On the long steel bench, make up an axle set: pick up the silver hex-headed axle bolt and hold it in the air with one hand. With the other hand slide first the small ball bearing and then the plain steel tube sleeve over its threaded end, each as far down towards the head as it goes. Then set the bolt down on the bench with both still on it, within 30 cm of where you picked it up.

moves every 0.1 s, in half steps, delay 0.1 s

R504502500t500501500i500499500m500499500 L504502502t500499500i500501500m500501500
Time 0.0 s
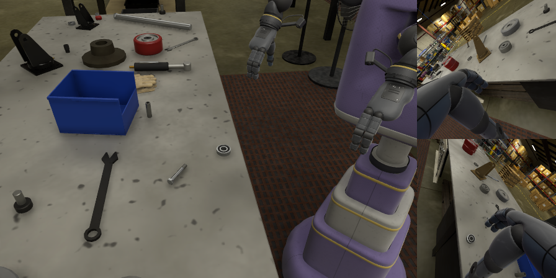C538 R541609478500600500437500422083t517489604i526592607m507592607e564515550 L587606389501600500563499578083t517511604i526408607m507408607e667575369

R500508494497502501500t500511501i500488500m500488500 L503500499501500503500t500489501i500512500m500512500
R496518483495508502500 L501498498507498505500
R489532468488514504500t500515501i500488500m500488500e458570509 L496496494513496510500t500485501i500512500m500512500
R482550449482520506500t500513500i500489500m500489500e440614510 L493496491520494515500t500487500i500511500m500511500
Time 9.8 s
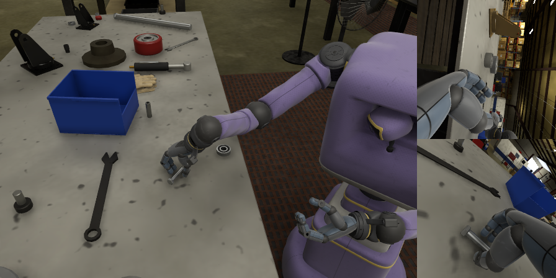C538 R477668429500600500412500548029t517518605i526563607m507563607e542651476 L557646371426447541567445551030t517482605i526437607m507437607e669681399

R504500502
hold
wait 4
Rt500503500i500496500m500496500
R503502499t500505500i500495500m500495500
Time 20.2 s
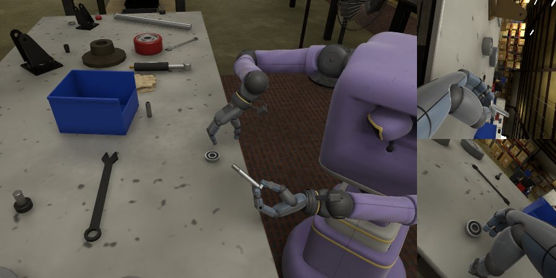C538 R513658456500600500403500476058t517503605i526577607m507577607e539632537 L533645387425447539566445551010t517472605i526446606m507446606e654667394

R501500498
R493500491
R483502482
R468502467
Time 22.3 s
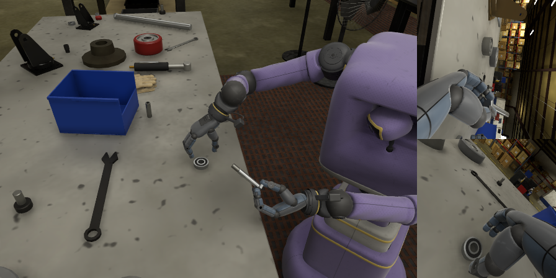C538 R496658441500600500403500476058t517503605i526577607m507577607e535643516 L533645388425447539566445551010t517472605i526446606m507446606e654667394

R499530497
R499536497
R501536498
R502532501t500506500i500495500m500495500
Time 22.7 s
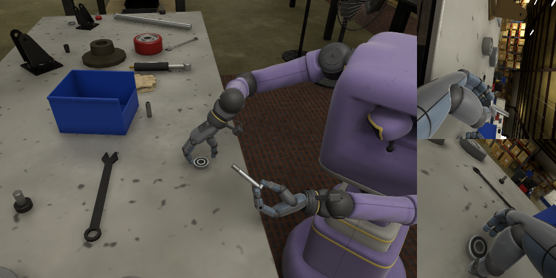C538 R495665440500600501403500476058t517503605i526577607m507577607e535645516 L533645387425447539566445551010t517472605i526446606m507446606e654667394

R504524502
R504514502i500495500m500495500
Rt500505500i500495500m500495500
Rt500504500i500495500m500495500
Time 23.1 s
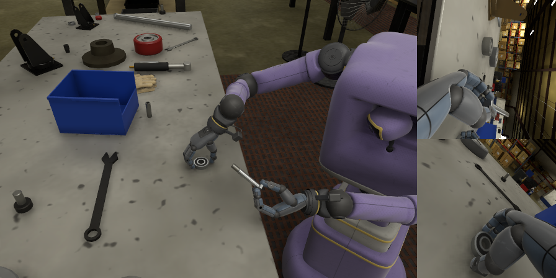C538 R495669440500600500403500476047t517509606i526572607m507572607e536646517 L533645387425447539566445551010t517472605i526446606m507446606e654667394

Rt500504500i500495500m500495500
Rt500499500i500495500m500499500
Rt500503500i500497500m500499500
Rt500514498i500492498m500496499
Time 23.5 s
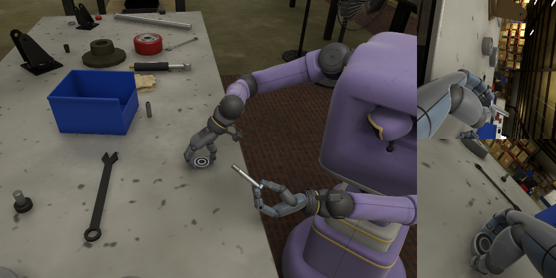C538 R495669440500600500403500476042t517510606i526568607m507568607e536646517 L533645387425447539566445551010t517472605i526446606m507446606e654667394

Rt501524496i500486496m500493498
Rt502526495i500483495m500491498
Rt502526494i500482495m500490498
hold
Ri500482495m500490498
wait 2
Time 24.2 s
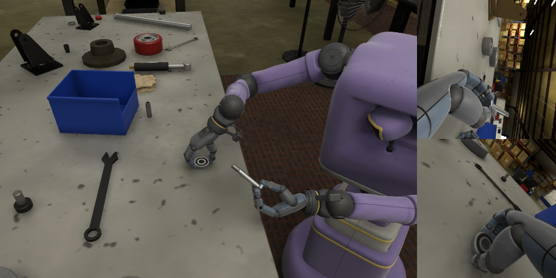C538 R495669440500600500403500476038t517513606i526567606m507567606e536646517 L533645387425447539566445551010t517472605i526446606m507446606e654667394

R502486501
R503468499498500499500
R505438493495498496500
R506416485490494492500
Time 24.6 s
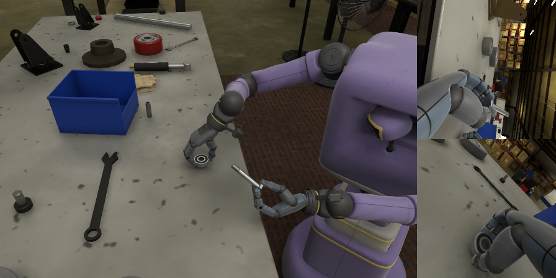C538 R495665440501600500403500476038t517513606i526567606m507567606e536646517 L533645387425447539566445551010t517472605i526446606m507446606e654667394

R507412468482486480500
R509422452472480469500
R511432442467478465500
R510442439466476462500
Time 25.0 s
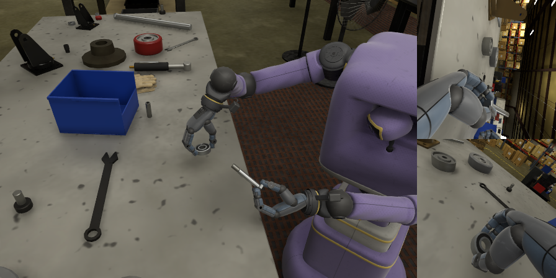C538 R496647431518597485407512465038t517513606i526567606m507567606e533642509 L533645387425447539566445551010t517472605i526446606m507446606e654667394

R510446439464476461500
R512448440464476461500
R512448440465476464500
R512450438465476464500
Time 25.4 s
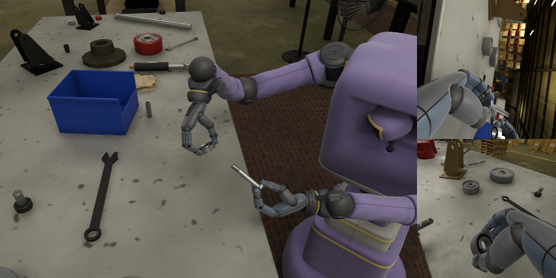C538 R499635418549581468421525444038t517513606i526567606m507567606e532640497 L533645387425447539566445551010t517472605i526446606m507446606e654667394

R517456438467478465500
R525466439471480466500
R538490449479486476500
R546514461487494488500
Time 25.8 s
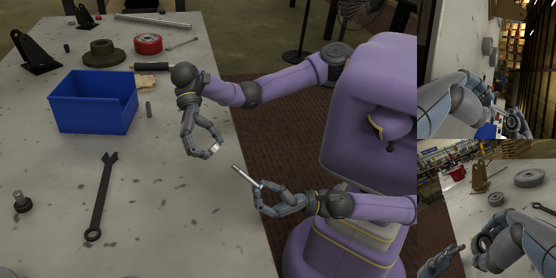C538 R503626404572557461439528426038t517513606i526567606m507567606e533636482 L533645387425447539566445551010t517472605i526446606m507446606e654668394

R540520475495498496500
R529516488
R515508495
hold
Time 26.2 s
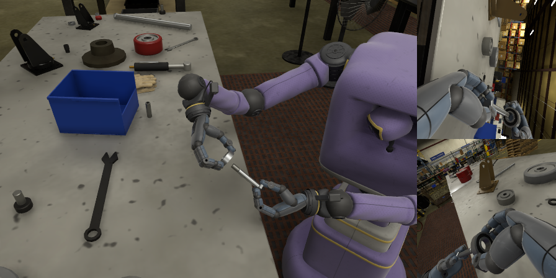C538 R510629399575553461441527424038t517513606i526567606m507567606e536641480 L533645387425447539566445551010t517472605i526446606m507446606e654668394

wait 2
R507504499498500499500
R513510495497500497500
R521514491
R525514491499500497500
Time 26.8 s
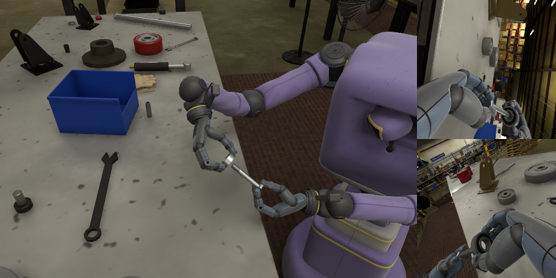C538 R511630398576552460441527424038t517513606i526567606m507567606e537643480 L533645387425447539566445551010t517472605i526446606m507446606e654667394

R531518487
R535520484t500525494
R542526481
R545528480e509520499
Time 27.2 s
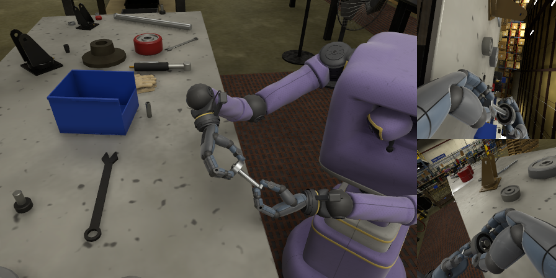C538 R516634395576551460442528424038t517513606i526567606m507567606e539648480 L533645387425447539566445551010t517472605i526446606m507446606e654667394

R542526481
R537522485
R528516490
R518510494t501519496i500486496m500492498
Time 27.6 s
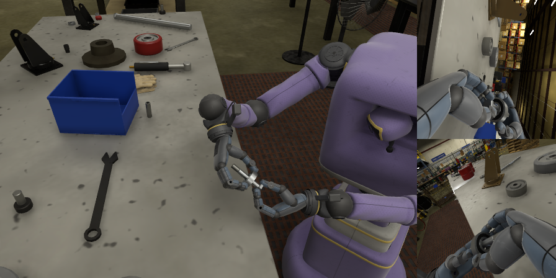C538 R525639391576551460442528424038t517513606i526567606m507567606e541653480 L533645387425447539566445551010t517472605i526446606m507446606e654668394

Rt500507499i500495499m500497499
Rt500499500i500501500m500501500
Rt500497500i500503500m500503500
Rt500496500i500505500m500505500
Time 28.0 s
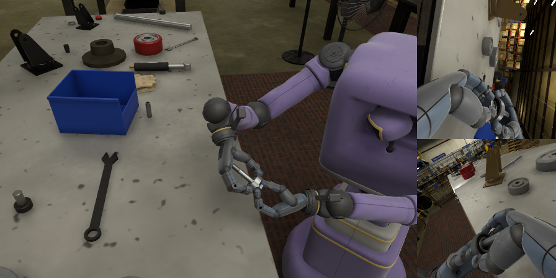C538 R526641390576551460442527424041t517512605i526568606m507568606e542654480 L533645387425447539566445551010t517472605i526446606m507446606e654668394

Rt500494500i500506500m500506500
Rt500496500i500503500m500505500
Rt500499500m500502500
Rm500499500
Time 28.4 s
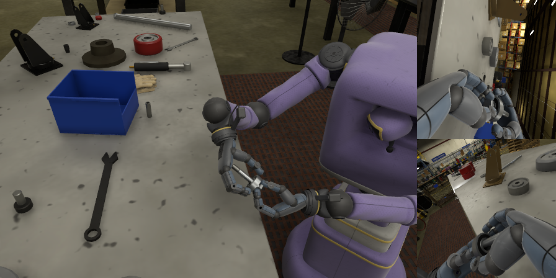C538 R526641390576551460442528424051t516507606i526574606m507574606e542654480 L533646387425447539566445551010t517472605i526446606m507446606e654668394

hold
Lt505472487m500511496
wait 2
R493494506t500497500i500503500m500503500
R478484512
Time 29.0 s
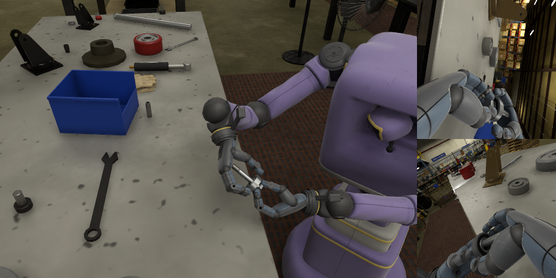C538 R526641390576551460442528424050t516507606i526573606m507573606e542654480 L533645387425447539566445551010t518472605i526446606m507446606e654668394

R456468523
R441458534t500507500i500493500m500493500
R431456547504506502500t500503500i500498500m500499500
R428460559508514501500t501511500i500493500m500496500
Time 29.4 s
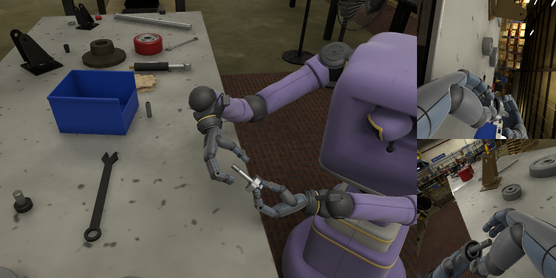C538 R515633396576551460441528424050t516507606i526573607m507573607e538648480 L533645387425447539566445551010t518472605i526446606m507446606e654668394

R434474577514530503500t500504500i500495500m500495500
R441490592520542504500t500504500i500495500m500495500
R446500601524550504500t500503500i500495500m500495500
R448502602524554504500t500503500i500495500m500495500
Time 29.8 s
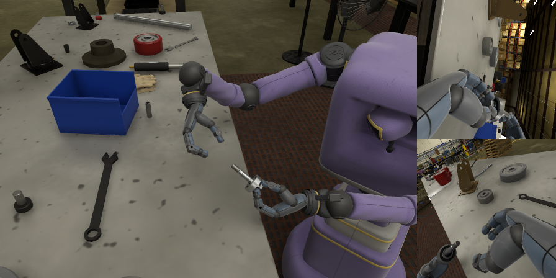C538 R500629413564558449425534444039t517513606i526568607m507568607e534642491 L533645388425447539566445551010t518472605i526446606m507446606e654668394

R450504601524554504500t500501500i500498500m500499500
R449504602525552502500t500509498i500493498m500496499
R449504602525552502500t500502500i500499500m500499500
R448502600526554504500t500508499i500493499m500496500
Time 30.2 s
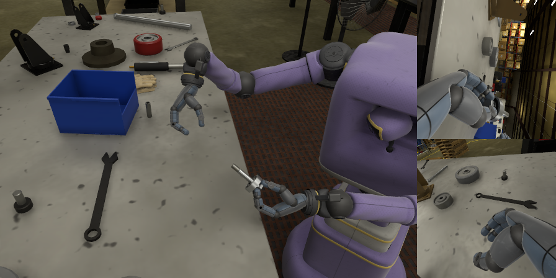C538 R488630435540569440409540485029t517518605i526563606m507563606e532640508 L533645387425447539566445551010t518472605i526446606m507446606e654668394

R449502598526554504500t500498501i500501501m500501501
R449502598524552504500
R449504598524552504500
R449504598527554502500i500501500m500501500
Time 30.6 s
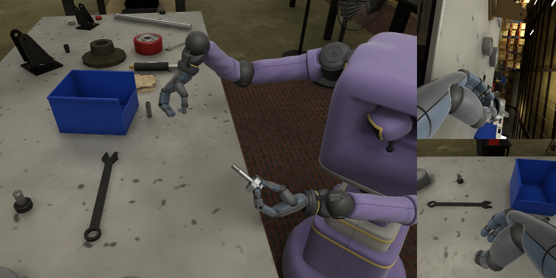C538 R475631456514581443411536528029t517519606i526563607m507563607e533635519 L533645387425447539566445551010t518472605i526446606m507446606e654668394

R449504598527554502500
R450504596526554504500t500499500
R450504596526554504500
R448504595524552504500
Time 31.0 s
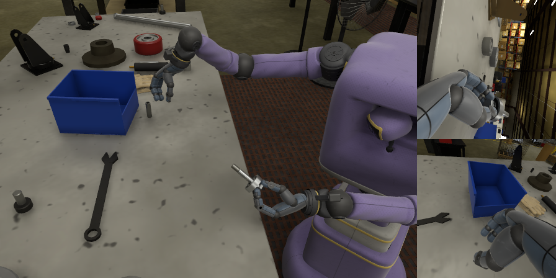C538 R463632478492590458430525567030t517517606i526563607m507563607e532630522 L533645387425447539566445551010t518472605i526446606m507446606e654668394

R448504595524552504500
R449506594526552504500
R449516587524550504500
R454528581522546505500
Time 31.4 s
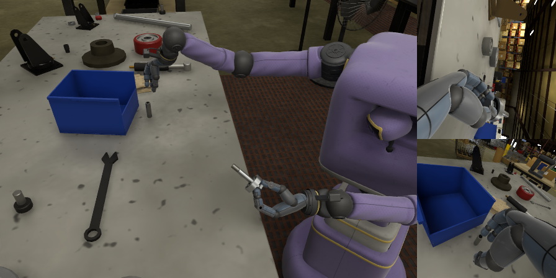C538 R451633499478596481462510592031t517517606i526563607m507563607e531625518 L533645387425447539566445551010t518472605i526446606m507446606e654668394

R471552555516532502500
R487568527510516502500
R498560510504506502500 Lt503473487
R503540503
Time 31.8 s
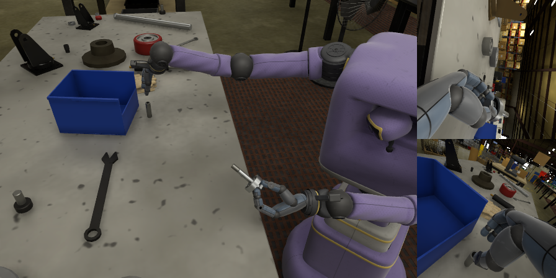C538 R444644510475597496481500598031t517517606i526563607m507563607e530625513 L533645387425447539566445551010t518472605i526446606m507446606e654668394

R504518500
R504506500
hold
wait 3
R506500500
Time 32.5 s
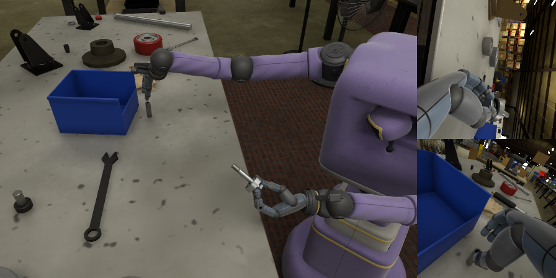C538 R444647510474597495481500598031t517517606i526563607m507563607e530628513 L533645387425447539566445551010t517472605i526446606m507446606e654668394

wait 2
R506500500
hold
R506502502
R504508500
R504516500
R507530499
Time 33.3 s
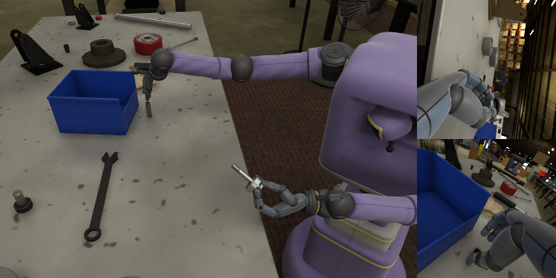C538 R444648510474597495481500598031t517517606i526563607m507563607e530628514 L533645387425447539566445551010t517472605i526446606m507446606e654668394

R507538499e503508503
R507538499
R506532500t500506500i500495500m500495500
R504524500
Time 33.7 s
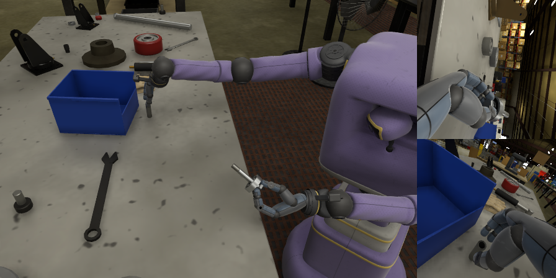C538 R445655509474597495481500598031t517517606i526563607m507563607e531630515 L533645387425447539566445551010t517472605i526446606m507446606e654667394

R504514500i500495500m500495500
Rt500505500i500495500m500495500
Rt500504500i500495500m500495500
R504500502t500504500i500495500m500495500
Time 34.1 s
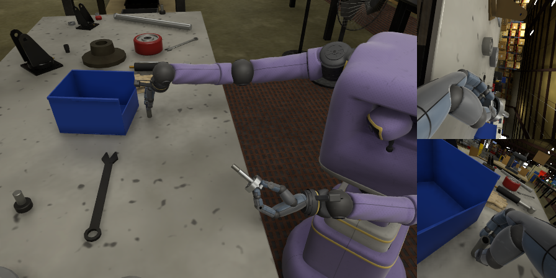C538 R445659509474597495481500598019t517523606i526558607m507558607e531632516 L533645387425447539566445551010t517472605i526446606m507446606e654667394

Rt500505500i500494500m500494500
Rt500500499i500500499m500494500
Rm500494499
Rt500500499i500502499m500493499
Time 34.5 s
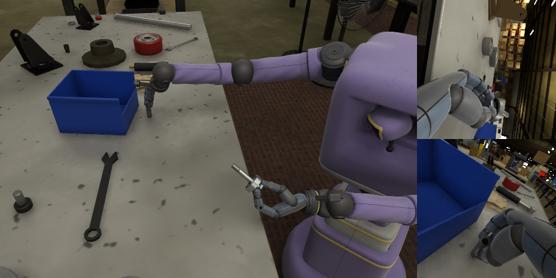C538 R445658509474597495481500598013t516525606i526553607m507553607e531632515 L533645387425447539566445551010t517472605i526446606m507446606e654667394

hold
Rt500501500m500495500
hold
Rm500495500
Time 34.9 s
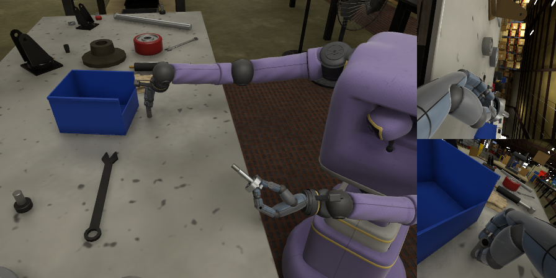C538 R445659509474597495481500598013t516523606i526552607m507552607e531632515 L533645387425447539566445551010t517472605i526446606m507446606e654667394

hold
Rt501508498i500495498m500497499
Rt502520494i500487494m500493497
Rt504529488i500481490m500489495
Rt505529487i500480489m500489495
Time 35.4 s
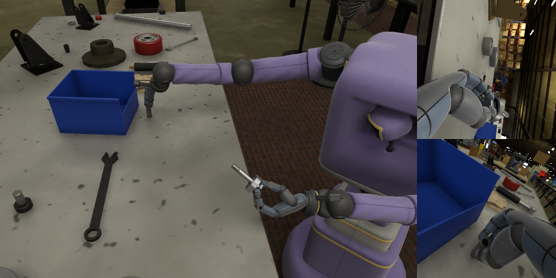C538 R445659509474597495481500598011t516525605i526551606m507551606e531632515 L533645387425447539566445551010t517472605i526446606m507446606e654667394

Rt505522492i500484492m500491496
Rt505519494i500486493m500492497
hold
R506498502t506520493
